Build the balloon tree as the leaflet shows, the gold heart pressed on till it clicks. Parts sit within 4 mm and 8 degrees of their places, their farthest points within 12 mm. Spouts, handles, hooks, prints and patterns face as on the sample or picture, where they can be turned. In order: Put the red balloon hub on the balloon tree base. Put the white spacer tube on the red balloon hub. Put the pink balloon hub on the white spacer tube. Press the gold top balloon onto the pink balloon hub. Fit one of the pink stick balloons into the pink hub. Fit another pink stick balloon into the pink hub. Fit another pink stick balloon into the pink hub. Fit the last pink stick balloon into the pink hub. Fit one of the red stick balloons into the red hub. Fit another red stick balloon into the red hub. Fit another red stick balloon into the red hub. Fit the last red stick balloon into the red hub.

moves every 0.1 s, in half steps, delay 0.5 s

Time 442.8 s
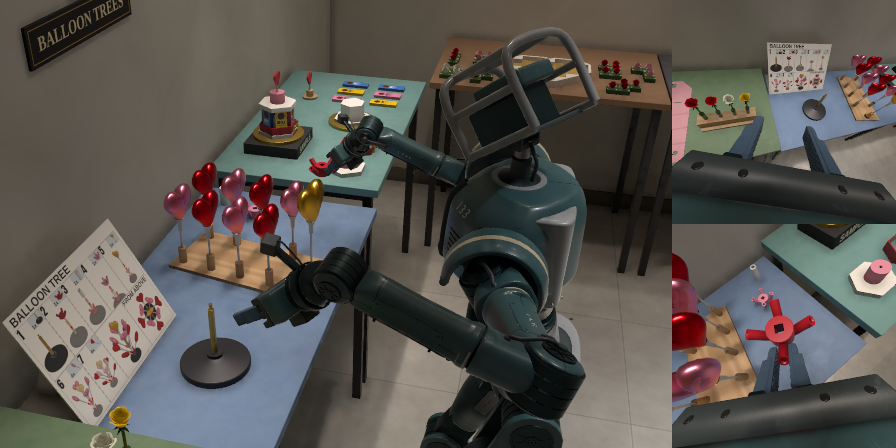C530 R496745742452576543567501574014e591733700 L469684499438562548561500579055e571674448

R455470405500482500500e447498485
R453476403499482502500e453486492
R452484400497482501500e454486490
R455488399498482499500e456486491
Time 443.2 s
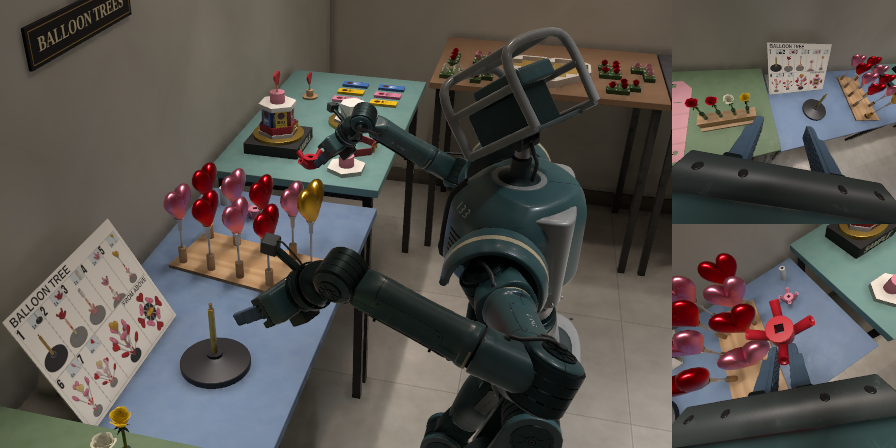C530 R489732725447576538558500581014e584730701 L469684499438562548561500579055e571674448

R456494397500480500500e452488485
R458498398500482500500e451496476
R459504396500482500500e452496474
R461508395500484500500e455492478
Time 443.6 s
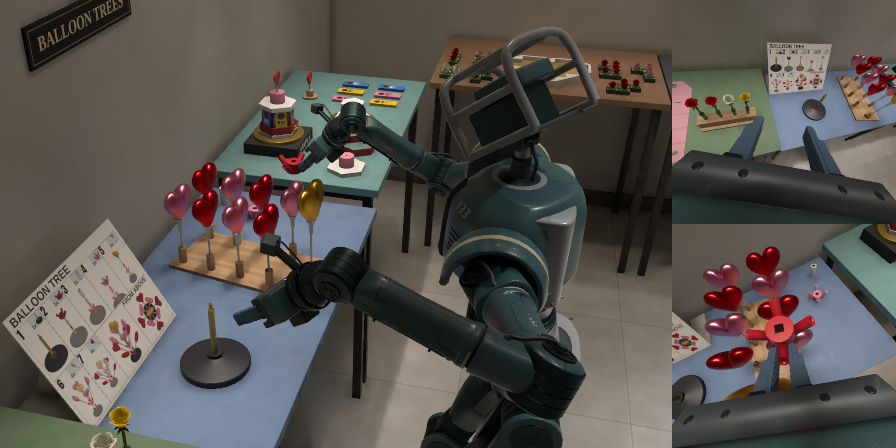C530 R480726704443576531547500588014e572729698 L469684498438562548561500579055e571674448

R465516397499484502500
R467522396499484502500
R471528397500484500500
R475534399500486500500e464502467
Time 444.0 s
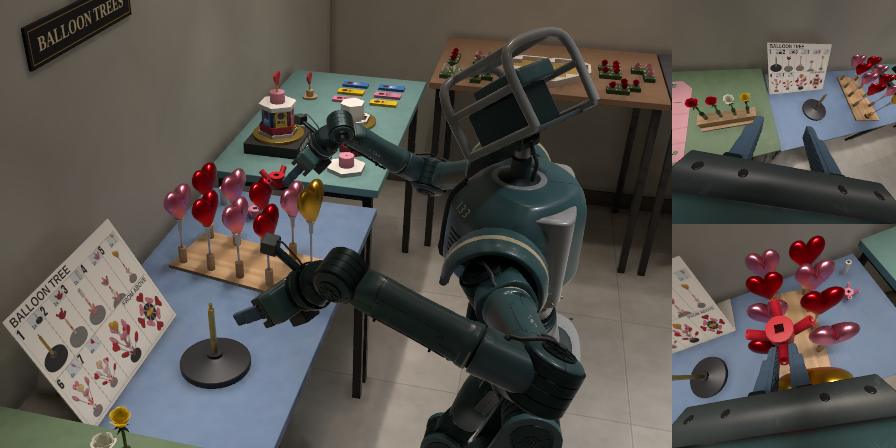C530 R471725683440577523535500594014e562727695 L469684499438562548561500579055e571674448

R478540401498488499500e470502469
R479546403498488499500
R482548402500488500500
R485550406499488502500
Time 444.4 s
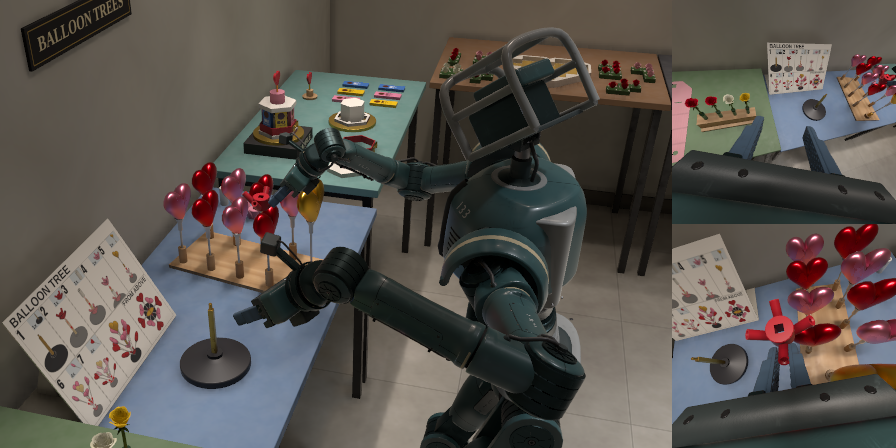C530 R464728663438576517525500597014e552727688 L469684499438562548561500579055e571674448

R487546411499490502500
R488540424500492500500e478498471
R490528443500492500500e481490483
R492516468
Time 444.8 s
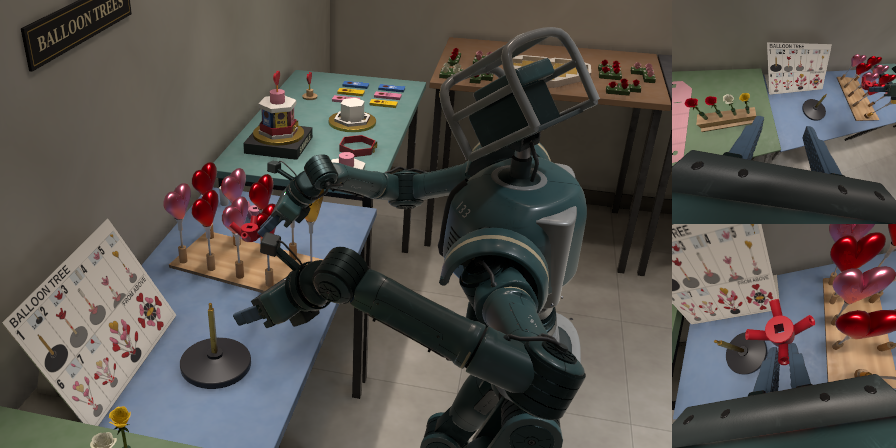C530 R459738640437577510515500599014e545728680 L469684499438562548561500579055e571674448

R497510483498498499500
R500504491
hold
hold
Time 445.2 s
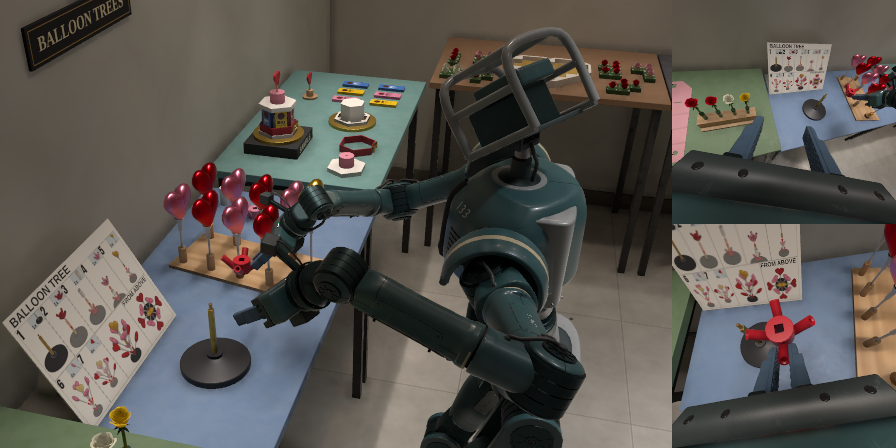C530 R456747622436577506508499600014e540731671 L469684498438562548561500579055e571674448

R500500500
hold
hold
R490500489e489486495
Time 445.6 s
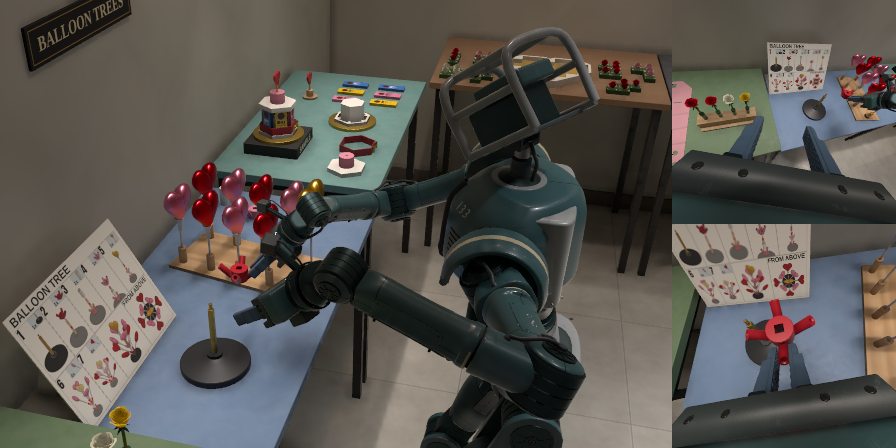C530 R455749619436577504507500600014e539731669 L469684499438562548561500579055e571674448

R476500474e475474487
R463500460e465470469
R455502449502502501500e459464455
R450502445e457460448
R453504448499502502500e462460452
R468510464e475476463
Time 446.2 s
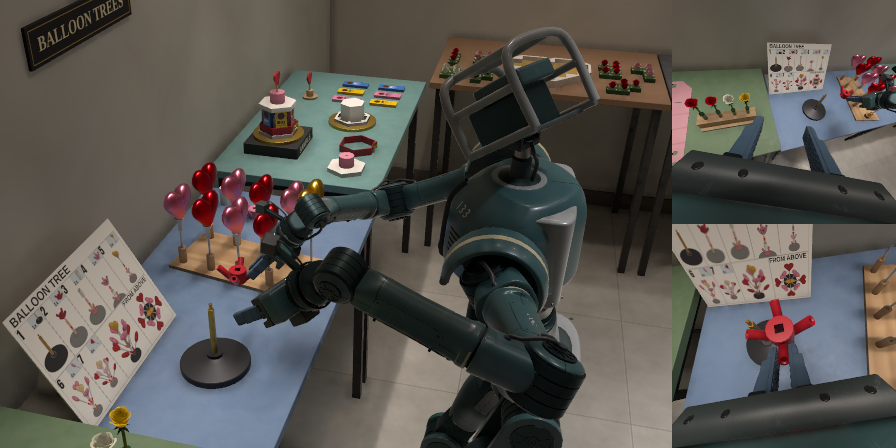C530 R455749618436577504507500600014e538730668 L469684499438562548561500579055e571674448

R481518478e489494475
R491526490500500500500e496496489
R497530497e496494498
R500528500e499498502
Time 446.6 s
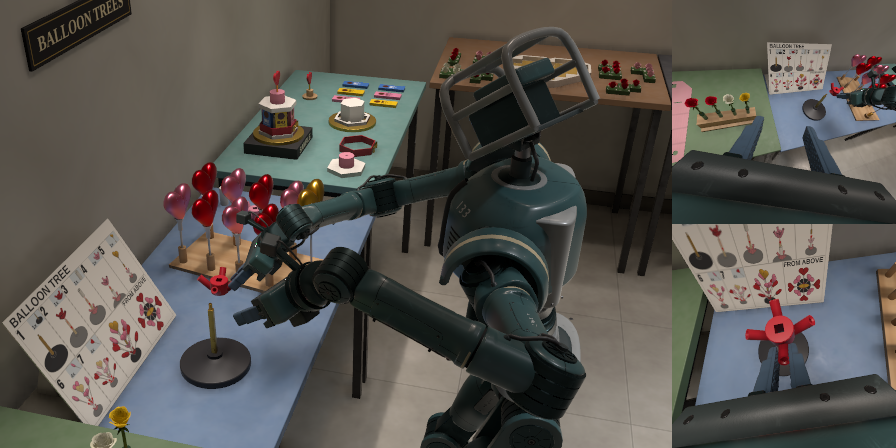C530 R445749608436577506508499600014e530722660 L469684499438562548561500579055e571674448

R500524500
R500516500
R500510500
R500504500
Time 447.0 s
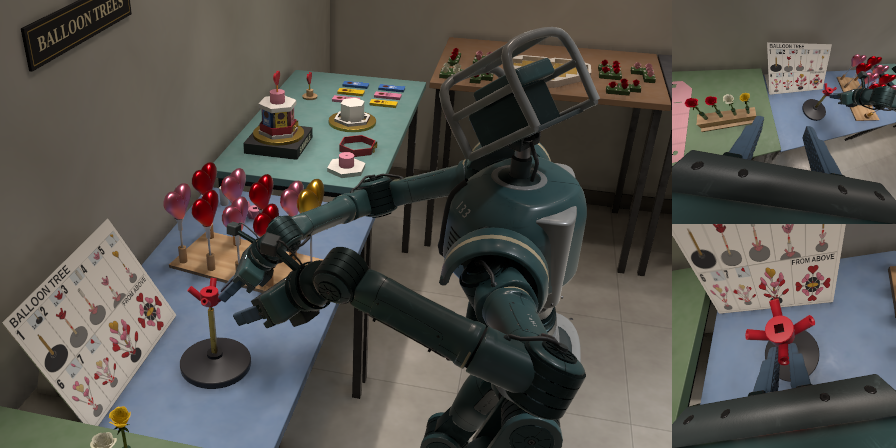C530 R440754602436577506509500600014e526719654 L469684499438562548561500579055e571674448

hold
R503500499
hold
R502500501
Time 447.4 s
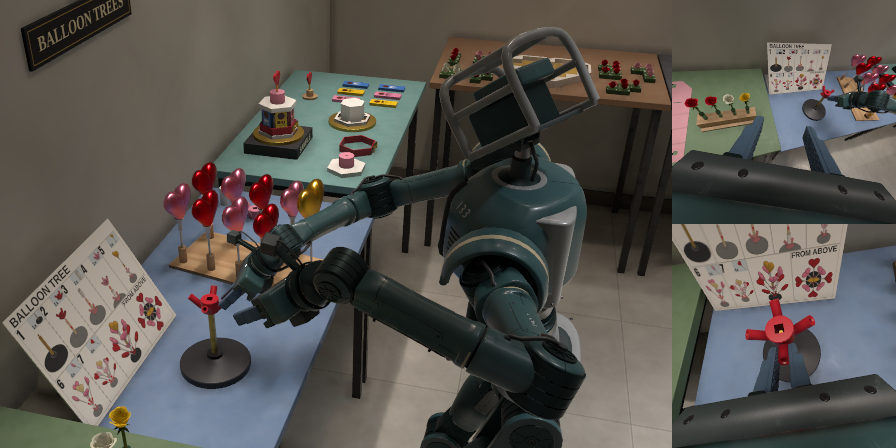C530 R440758602436577506509500600014e526720654 L469684499438562548561500579055e571674448

hold
R499502502
hold
R498500499
hold
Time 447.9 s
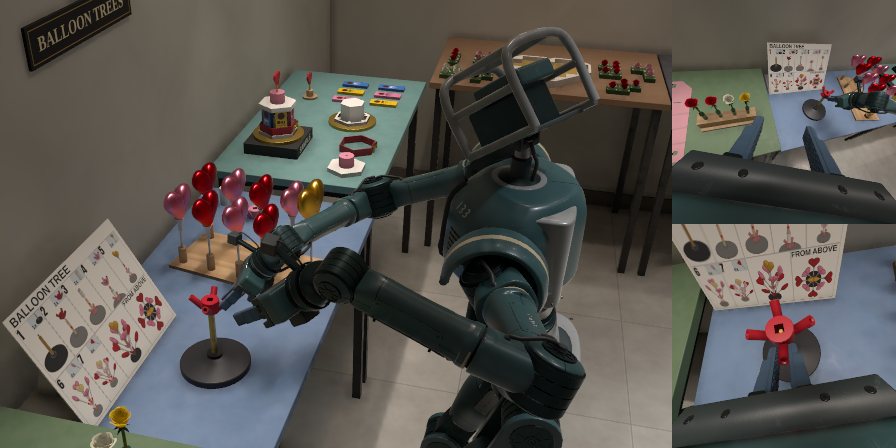C530 R441759602436577506509500600014e527720654 L469684498438562548561500579055e571674448

R499498497
R501500498
R501504498
R500506500
hold
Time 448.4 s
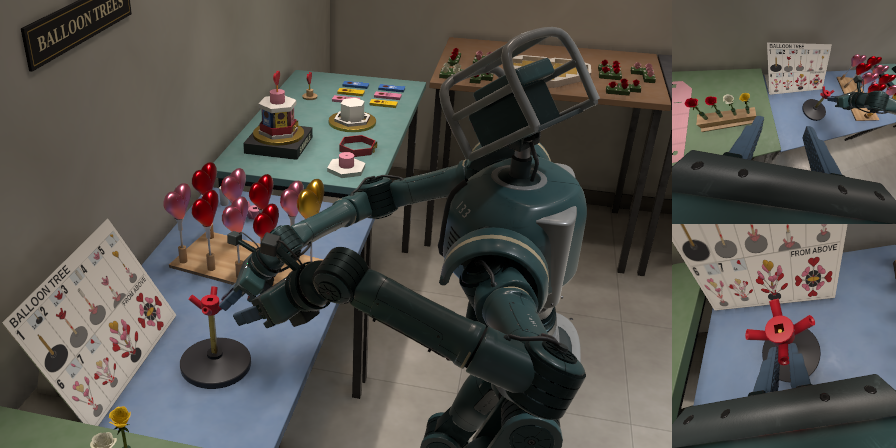C530 R440759602436577506509500600014e527720654 L469684499438562548561500579055e571674448

hold
hold
R500510500
R500522500
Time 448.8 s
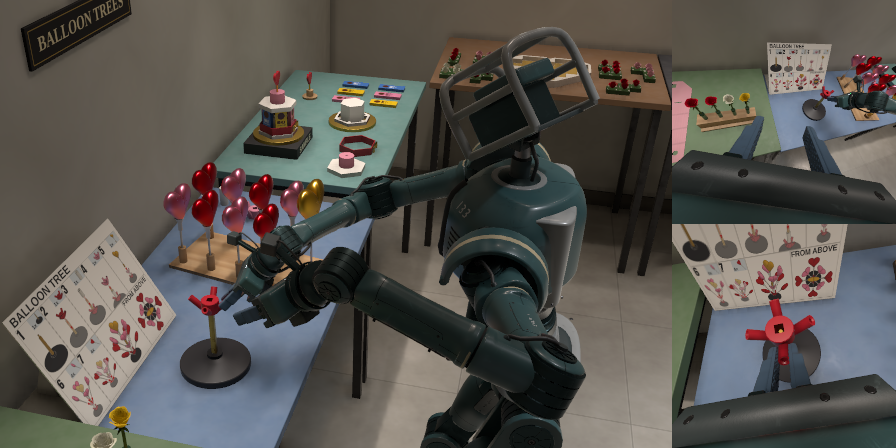C530 R440759602436577506509500600014e527720654 L469684499438562548561500579055e571674448

R500534500
R500542500
R500546500
R500550500e502508495
R500548500e499500497
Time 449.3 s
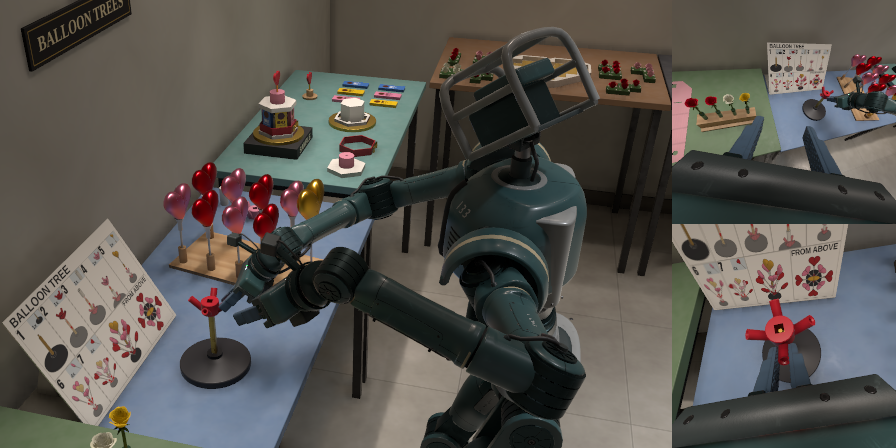C530 R440760602436577506509500600014e527721654 L469684499438562548561500579055e571674448

R500548500e501504494
R500546500
R502546501
R500544500e502510490
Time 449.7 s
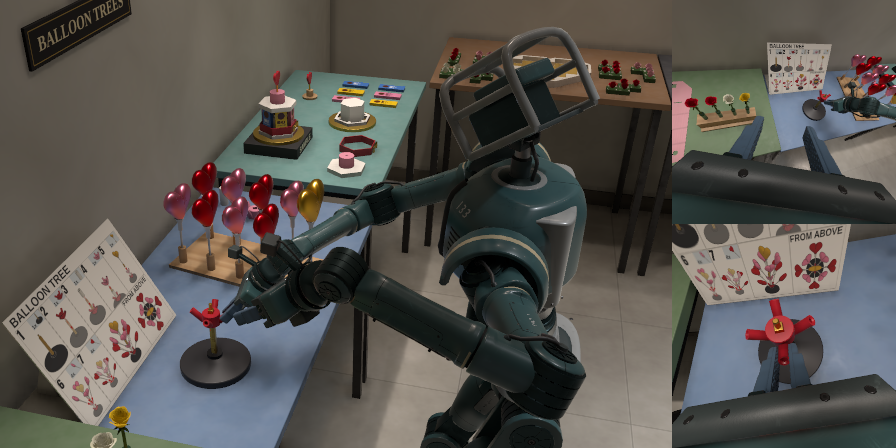C530 R440768602436577506509500600014e528724652 L469684499438562548561500579055e571674448

R500538500e498500490
R500526500e497498492
R500518500
R500510500
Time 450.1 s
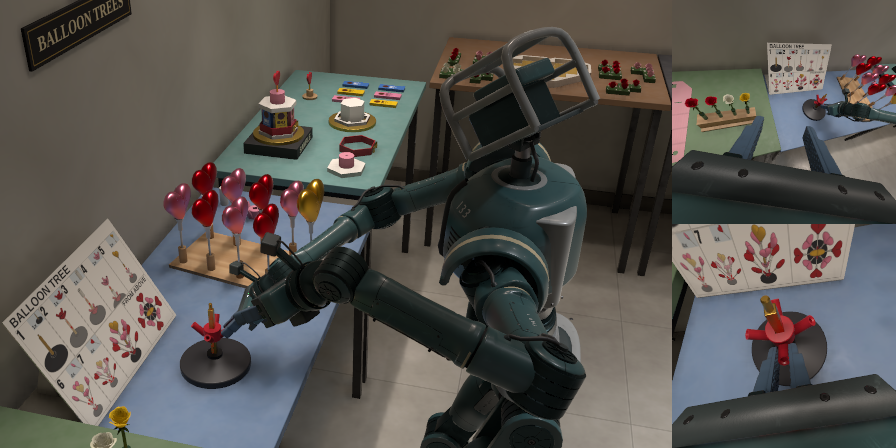C530 R440779602436577506509500600014e528725651 L469684498438562548561500579055e571674448

hold
hold
R500500500500500500524
hold
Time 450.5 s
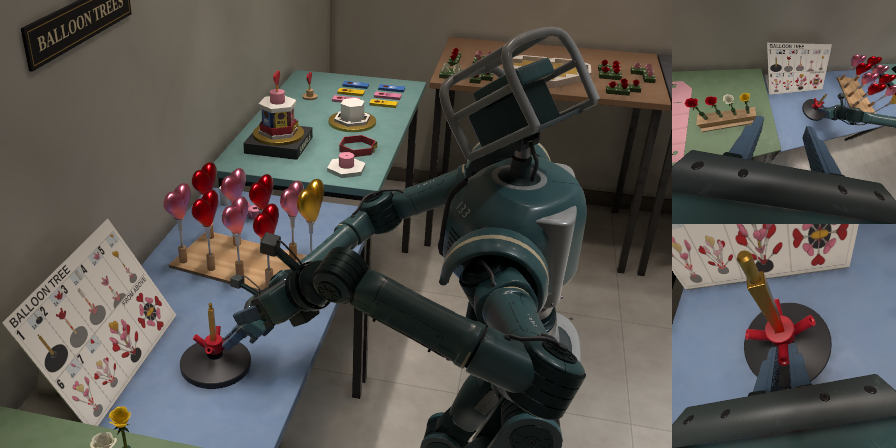C530 R440787602436577506509500600014e528727649 L469684498438562548561500579055e571674448

hold
hold
hold
hold
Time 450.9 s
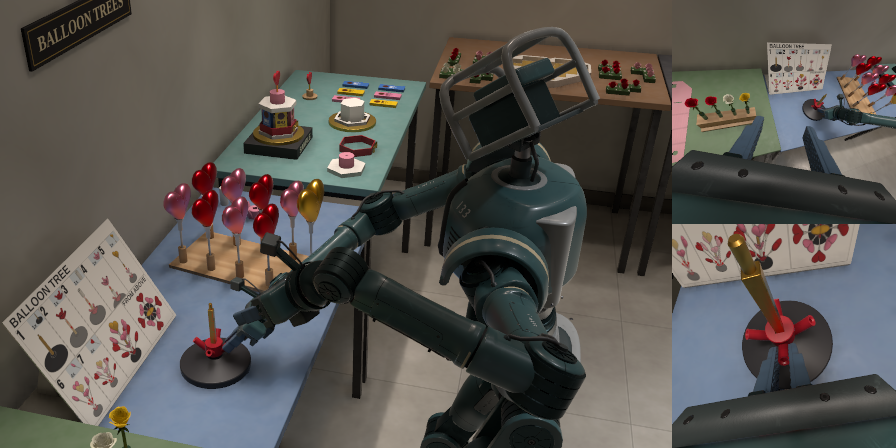C530 R440788602436577506509500600014e529727648 L469684499438562548561500579055e571674448

hold
hold
R512486499
R522472499
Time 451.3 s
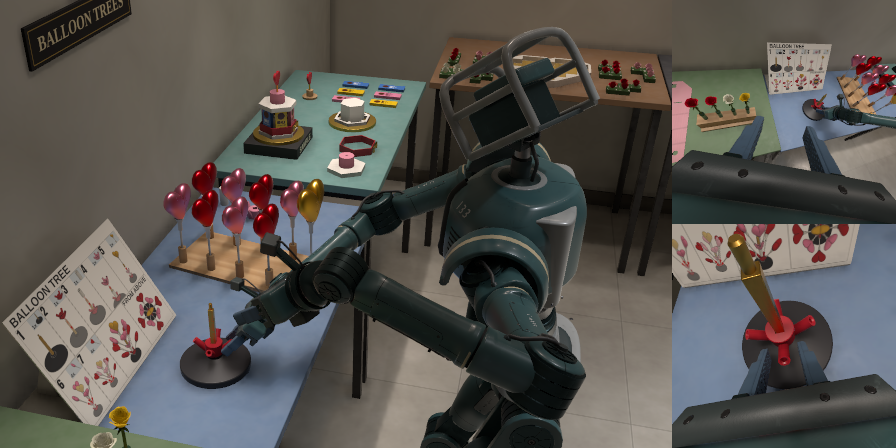C530 R440788602436577506509500600038e529727648 L469684498438562548561500579055e571674448

R531458503
R539450511500500500510
R543442532
R543438552499502502500
R542434567
R544434572501500503500
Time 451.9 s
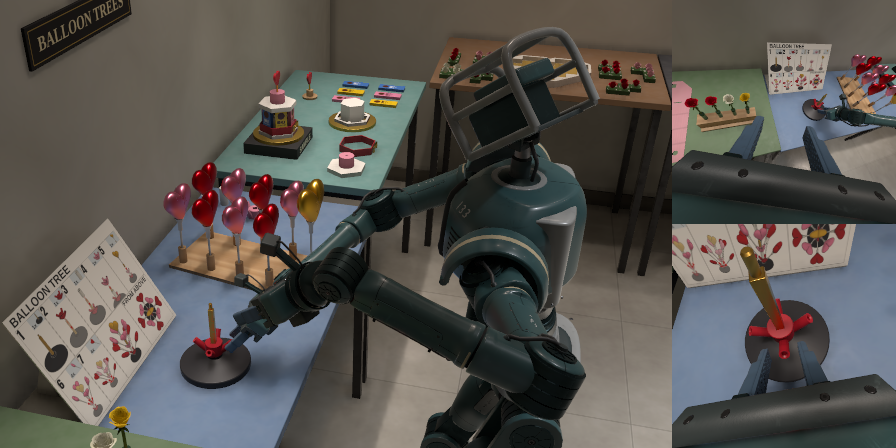C530 R443786602436577506509500600038e529726651 L469684498438562548561500579055e571674448

R544434574e536462582
R544434574501502503500e540460577
R544434574
R544434574
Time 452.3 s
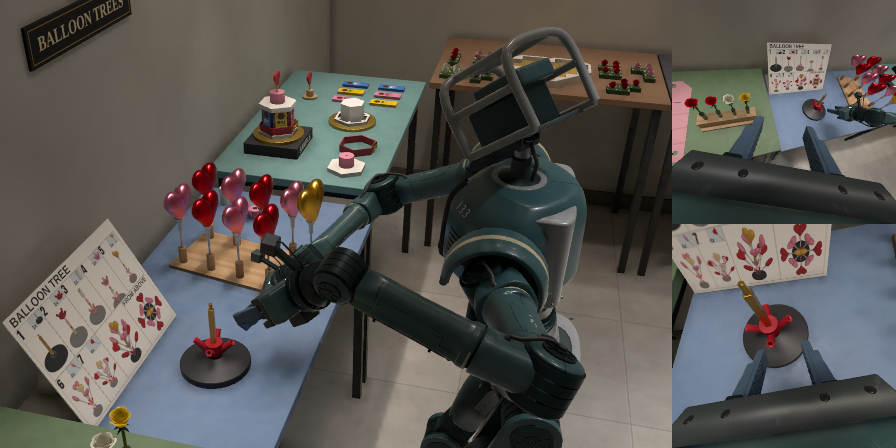C530 R453772610435576506509500600048e532723664 L469684498438562548561500579055e571674448

R544434574499500502500
R545434577501500503500
R544434574501502503500
R544436574
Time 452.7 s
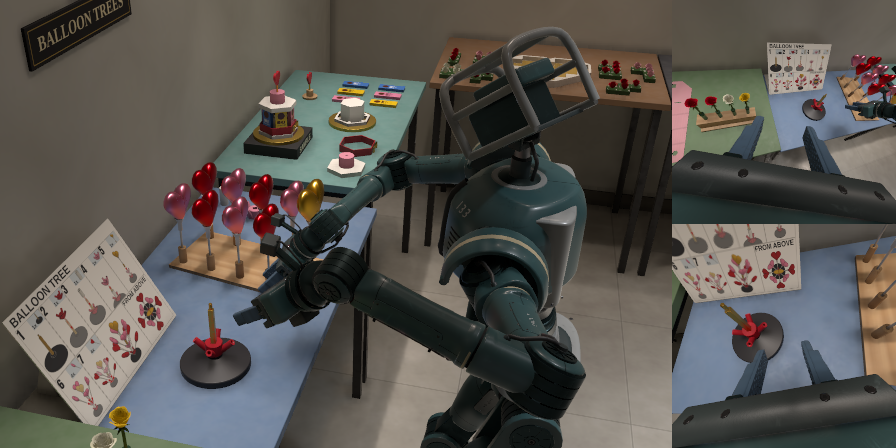C530 R462758625434575507510500600048e539716682 L469684499438562548561500579055e571674448

R544434574e571454547
R544434574501500503500
R544436572
R544436574501502503500
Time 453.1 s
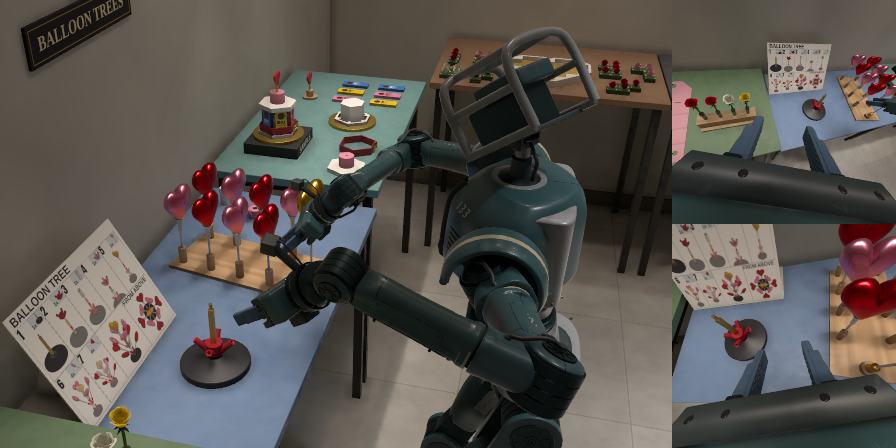C530 R472744641432573507510500599048e552708696 L469684499438562548561500579055e571674448

R544434574
R543436571501502503500
R541440566
R537448560
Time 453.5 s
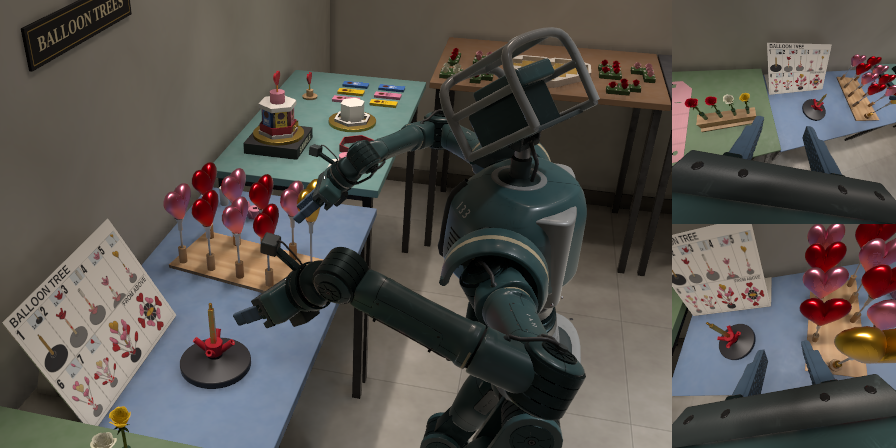C530 R481730656431572507511500599048e567700706 L469684499438561548561500579055e571674448

R526460544
R517474530499500502500
R509488515
hold
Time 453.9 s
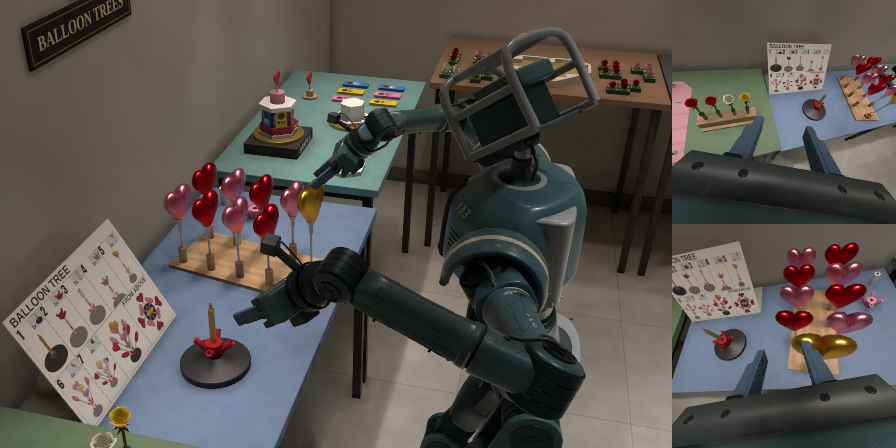C530 R491716672430571509512500599048e585694711 L469684498438562548561500579055e571674448

hold
hold
hold
hold
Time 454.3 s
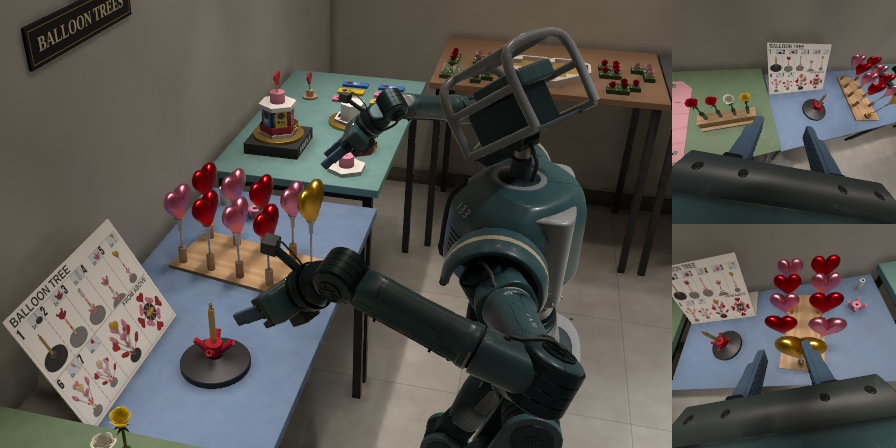C530 R496709680429570508512500599048e596691712 L469684499438562548561500579055e571674448

B500498501
B501496503
B501493505
B502490507
B502486508
B502483510
